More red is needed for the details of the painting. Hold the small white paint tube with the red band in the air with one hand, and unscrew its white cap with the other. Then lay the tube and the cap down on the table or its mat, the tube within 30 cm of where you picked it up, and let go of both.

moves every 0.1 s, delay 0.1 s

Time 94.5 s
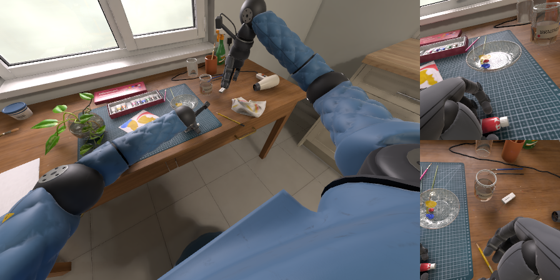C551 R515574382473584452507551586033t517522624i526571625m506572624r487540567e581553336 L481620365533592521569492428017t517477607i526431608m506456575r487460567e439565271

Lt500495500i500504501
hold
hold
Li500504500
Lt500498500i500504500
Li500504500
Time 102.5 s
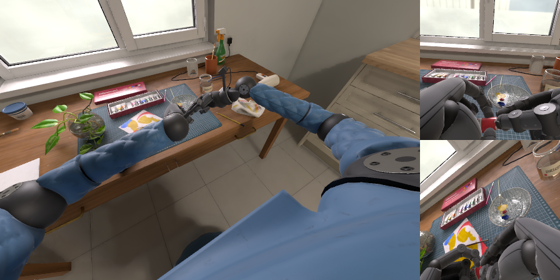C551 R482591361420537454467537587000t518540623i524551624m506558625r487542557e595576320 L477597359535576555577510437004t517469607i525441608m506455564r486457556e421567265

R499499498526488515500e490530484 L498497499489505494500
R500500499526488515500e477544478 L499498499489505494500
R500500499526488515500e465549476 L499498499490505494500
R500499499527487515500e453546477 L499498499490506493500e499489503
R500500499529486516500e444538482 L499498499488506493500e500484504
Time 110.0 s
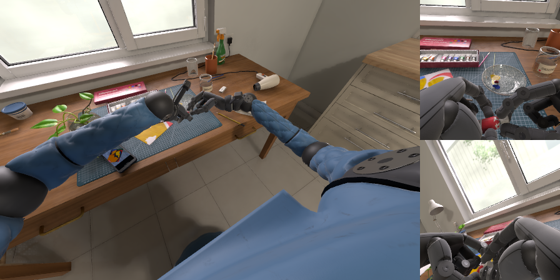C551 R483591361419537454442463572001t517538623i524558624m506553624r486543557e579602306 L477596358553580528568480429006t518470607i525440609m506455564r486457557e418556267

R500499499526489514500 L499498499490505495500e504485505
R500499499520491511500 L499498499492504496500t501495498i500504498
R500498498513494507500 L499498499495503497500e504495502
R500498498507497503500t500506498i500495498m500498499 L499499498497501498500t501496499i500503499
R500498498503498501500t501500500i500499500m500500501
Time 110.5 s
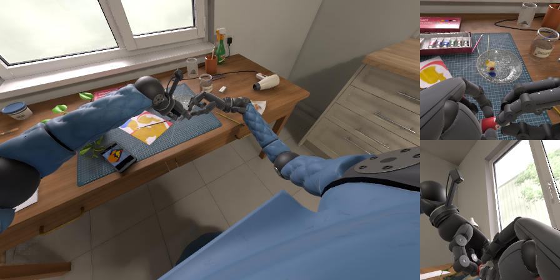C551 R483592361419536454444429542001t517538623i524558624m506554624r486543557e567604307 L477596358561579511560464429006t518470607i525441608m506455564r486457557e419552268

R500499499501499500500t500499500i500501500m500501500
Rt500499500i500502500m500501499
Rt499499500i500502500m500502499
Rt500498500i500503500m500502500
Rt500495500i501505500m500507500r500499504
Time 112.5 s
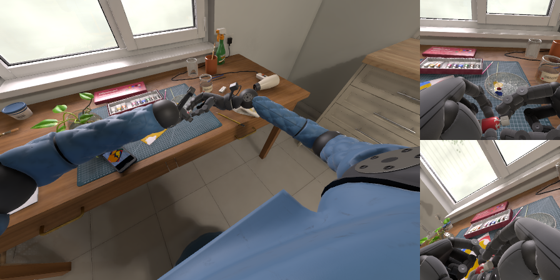C551 R483591361420537454452506588017t517530623i525564624m506564624r487540567e595585315 L477596359542579544574498433006t518470608i525440609m506455564r486457557e417554267

R500498500470514484500 L501499498512495507500e508520499
R500498500466516482500 L501499498513494507500t501496498i500504498e510523498
R499498500464517480500 L500499499514493508500e512525497
R499497499464516479500 L500498498515493508500e514525496
R499498499464516480500 L500499498516493508500e515524496
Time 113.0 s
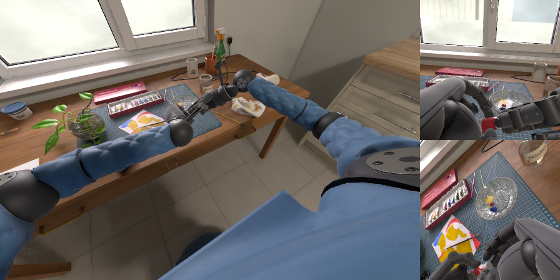C551 R483591361419536454489567573017t517530623i525564624m506564624r487540567e590575324 L476596359526571565579523444006t518470607i525440609m506455564r486457557e422564266

R499498499464516480500 L500499498516493508500t501495498e517523495
R500499499468514481500 L501499498514494507500t501494498i500505497e517522495
R500498499474512485500 L501499498511495506500t501493498i499506497e515519494
R499499499482509489500 L500499498508497504500t501494498r500500499e511516495
R499498499489505493500e487493506 L500498499505498503500t501495498i500504498
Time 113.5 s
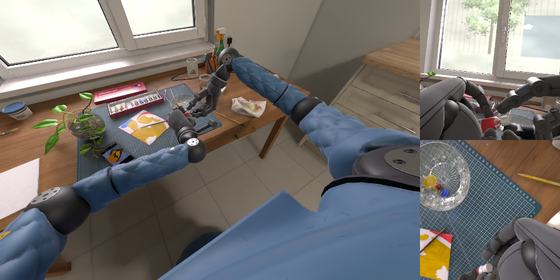C551 R483591362419537454532593517017t517530623i525564624m506564624r487540567e574569332 L476596359508554584580547462005t518470607i525441608m506455564r486457557e430576264

R500499498494502497500 Lt501497499i500503499e505507498
R501498499498501499500 L500499499501499500500r500500501
L500499498501500500500
hold
hold
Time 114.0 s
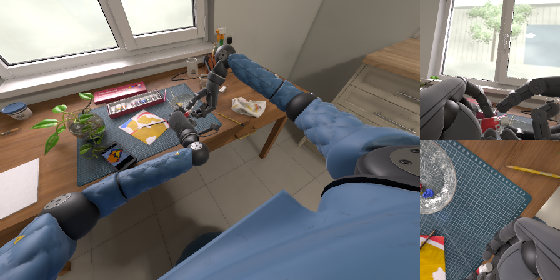C551 R483591362419537454539592505017t517530623i525564624m506564624r487540567e571567334 L476596359505550586579551466006t518470607i525440609m506455564r486457557e432580262

Rt500504500i500496500m500496500
Lt501497499m500500501r500501501
Rt500504500i500495500m500496500 Lm500500502
Rt500503500i500495500m500496500 Lt501498499
Rt500503500i500495500m500496500 Li500502499r500500501
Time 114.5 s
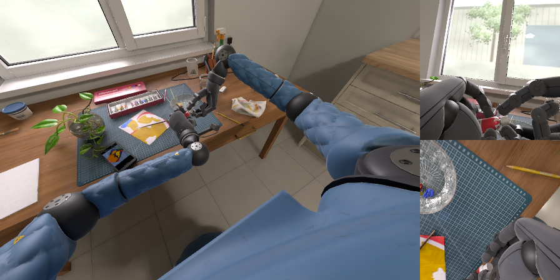C551 R483591362419537454539592505009t517534623i525559625m506559624r487540567e571567334 L476596359505550587579551466006t518470607i525440609m506455565r487458558e432580262

Rt500503500i500495500m500495500 Lm500501501
Rt500501500i500499500m500499500 Lr500500501
Rt500505499i500498499m500499499r500500499 Lm500500501
Rt501509497i500497498m500498498r500500497 Lm500500501
Rt501510497i500496498m500496498
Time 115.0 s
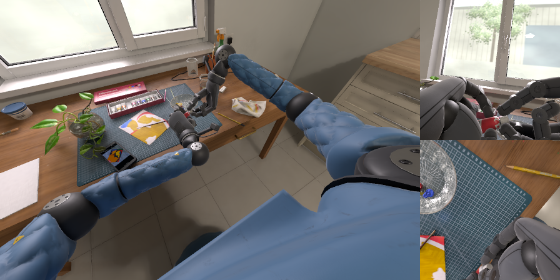C551 R483591362419537454539592505004t517535623i524556625m506557624r487540565e571567334 L476596359505550587579551466006t518470607i525440609m506456567r487458559e432580262

R499498498502499501500t501510497i500494498m500495498r500500497 L499498499499500499500r500500501
R499498498505498503500r500500497 L499498499498501499500
R500499499511495506500r500500497 L500498499496502498500
R500499499517492509500r500500497 L500498499493503496500
R500498498524489514500 L499498499490504494500
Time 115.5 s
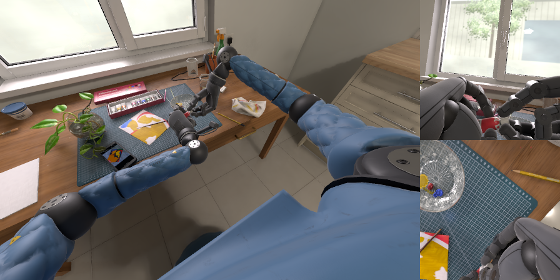C551 R483591362419537454530593523003t517536623i524555624m506556624r487540560e575568332 L476596359509555583580545461006t518470607i525440609m506456567r487458560e430579262

R500498498532486518500r500501497 L498498499487506493500e488492501
R501498497536484519500 L499498499486507492500e486486503
R501498497536484520500 L499497500486507492500e486481505
R501499498536484520500r500501499 L499497500485507492500t501497499i500503498r500500499e487478506
R500499498536483520500 L499498499485507492500t501496499i500504498m500500499e488477506
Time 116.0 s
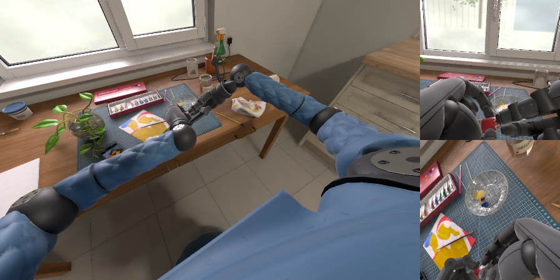C551 R483591361419537454484561578003t517536623i524555624m506556624r487542557e592574323 L477596359528572563579520442006t518470607i525440609m506456567r487458560e423571264

R500499498534484519500 L499498499486506492500m500499498r500500498e490478505
R501499498530486518500 L498498499488505493500t501495499i500505498m500500497r500499498e492480505
R501499498527488516500 L499497499489505494500t501494498m500499498r500499498e494482504
R500499499526489515500e488532483 L499498499489505494500
R500499499526488515500e474545478 L498498500489505494500m500500499
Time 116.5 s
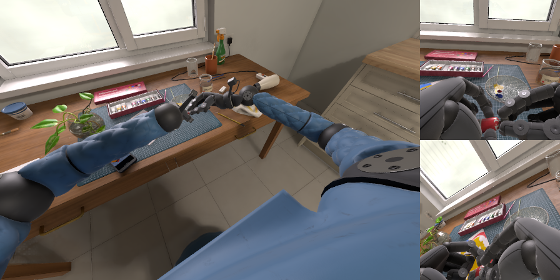C551 R483591361420537454453506588003t517536623i524555624m506556624r487542557e596581317 L477596358543579544574498433006t517470607i525441609m506455564r486457557e419563266

R500500499526488515500e462548476 L499499499489505494500t502495498m500500499
R500500499529487516500e450544479 L499498499488505494500t501497499i500502499e500488504
R501500499531486517500e442534485 L499498499488506493500i500503499m500500501e501483505
R500500499528487516500 L499498499489506494500t501496499i500504498m500500501e502483505
R499499498524489513500 L500497499491505495500t501495498i500505497e503485504
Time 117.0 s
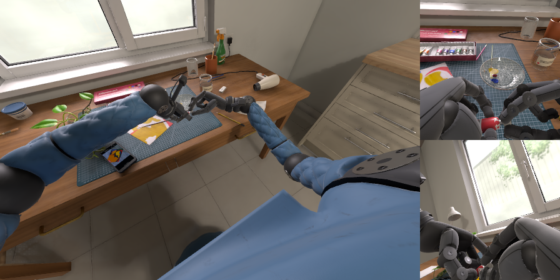C551 R484591361419536454441448562003t517536623i524555624m506556624r487542557e575604305 L477597358556580521565473429006t518470607i525440609m506455564r486457557e418556267

R500498498518492509500 L500498499493503496500t501496499i500504498m500500499e504488504
R500498498512495506500 L500498499496502497500
R499498499506497503500 L499498498498501499500t501498499i500502499m500500501
Lm500501502r500501501
Lm500501503r500501502
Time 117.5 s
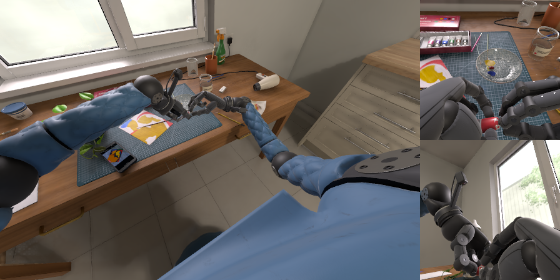C551 R483591361419536454444428541003t517536623i524555624m506556624r487542557e565604307 L477596358561579511560463429006t518470607i525440609m506455565r486457557e419551268

hold
hold
R501498499
R503497500
hold
hold
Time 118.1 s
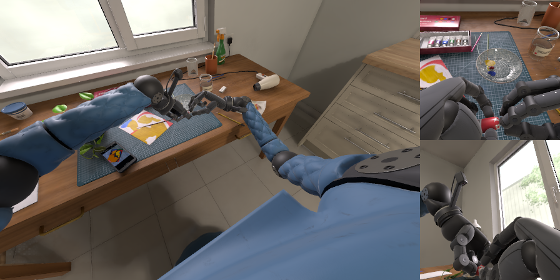C551 R484591361419537454444428541003t517536623i524555624m506557624r487542557e566604307 L477596358561579511560463429006t518470607i525440609m506456567r487458559e419551269

hold
R502497500t500509497i500497499m500495498r500501499 Lm500500501r500501501
R504496501t500508498
R504496501501500499500t500507498 L499499498m500500501r500500502
R503497500501500497500 L498499498m500500501
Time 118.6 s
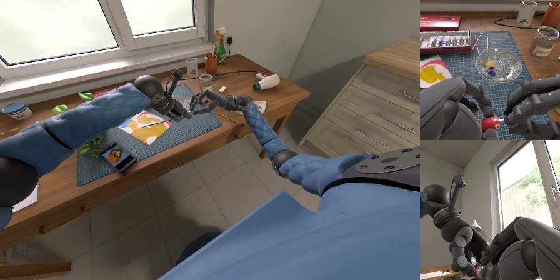C551 R486591362420537454443428541003t517536623i524555624m506557625r486543556e567603308 L477596358561579511560463429006t518470607i525440609m506456567r487459560e419551268

R504496501502500495500i500498499 L497501498501500501500t500498500r500500501
R506495503504500494500t500507498 L497502498501500502500
R508495504505500492500m500496498 L499504499501500503500e503498501
R511495505506500490500 L500505501501500503500
R513496508507500488500t500506498r500500501 L502506503501500504500
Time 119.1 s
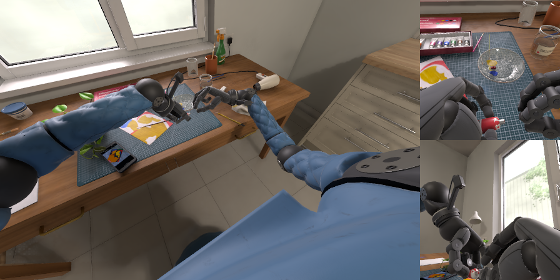C551 R489590365425549456435433536003t517536623i524555624m506557625r486543556e570600311 L476599358558581512561466429006t518471608i525440609m506456568r487459561e419551268

R513499509508500486500 L504508503502499504500
R513502509508500484500 L505508503502499504500
R513504509509500484500 L505509503502500505500
R511507508509500485500 L506508504502500505500
R510510507509500485500 L505508504502499505500
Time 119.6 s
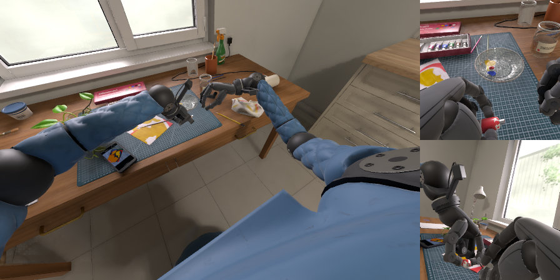C551 R497592371442574466419448527003t517536623i524555624m506557625r486543557e577592317 L479604361551585515564474428006t518471608i525440609m506456568r487459561e424552270

R508511507509500484500 L504509503502500505500
R507513505509500484500 L504510502502500505500
R505514504509500485500 L504510502502500504500
R504516503509500485500 L504510502502500504500
R502516502509500484500 L503510501502499505500e514509501
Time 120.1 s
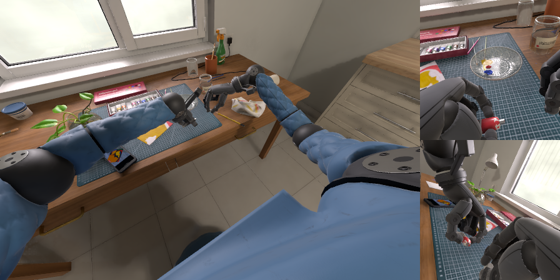C551 R502601375466592480407470520003t517536623i524555624m506557625r486543557e580586321 L481610363543588517566482428006t518471608i525440609m506456568r487459561e431554272

R501517501509500485500 L502510500502499505500e513511500
R500516499508500486500 L502509500501500504500e511509500
R499515499507501487500 L501508499501500504500
R499512499506500489500 L501506499502500503500
R499508498505500492500 L500505499501500502500
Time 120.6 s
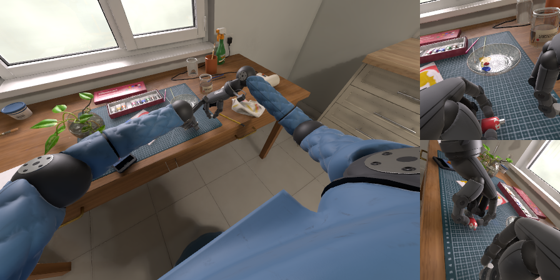C551 R503611376492600495402493517003t517536623i524555624m506557625r486543557e581584322 L482616364536591520568489428006t518471608i525440609m506456568r487459561e436558272

R499505498503500494500 L500503498501500502500e507509498
R499503498502500496500 L500501498e505510498
R499502498 L500502498
R500503498 L499503499
R500502499 L500501499
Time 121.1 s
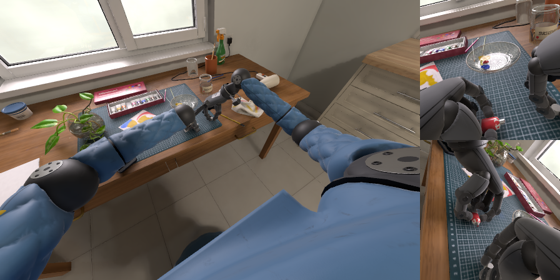C551 R503615376500600499401501517003t517536623i524555624m506557625r486543557e580584323 L482619364534592521568491427006t518471608i525440609m506456568r487459561e438562271

R500501499 L500500498
hold
Lt501498499i500501500
hold
hold
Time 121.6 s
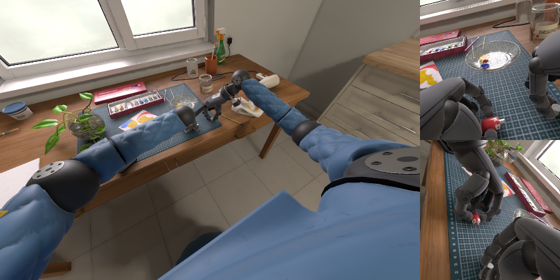C551 R503615376500600499401500517003t517536623i524555624m506557625r486543557e579584323 L482620364534592521568491427006t518471607i525440609m506456568r487459561e438562271

Rt500503499i500499500m500497499 Lt500499500
Rt500499500i500499500m500499500 Lt499500500i500500499
Ri500501500m500501500 Lt500501500i500499499
Rt500498500i500502500m500502500 Lt500502500i500498500
Rt500498500i500503500m500503500 Lt500503500i500498500
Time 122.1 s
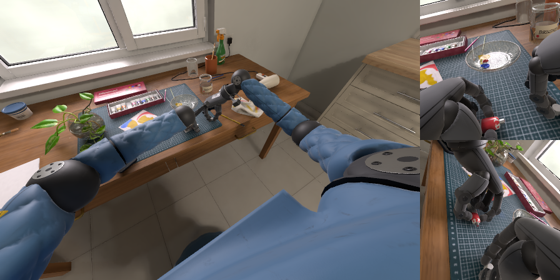C551 R503615377500600499401500517005t517535623i524556624m506557625r486543557e579584323 L482620364534592521568491427008t518471608i525439609m506456568r487459561e438562271

Rt500497500i500503500m500503500 Lt500503500i500497500
Rt500494500i501508500m500506500r500498503 Li500495500m500500503r500501502
Rt500493500i501508500m500507500r500499505 Lm500500505r500501504
Rt500493501i501508500m500506500r500499505 Lm500500505r500501504
Rt500494501r500499505 Lr500500503
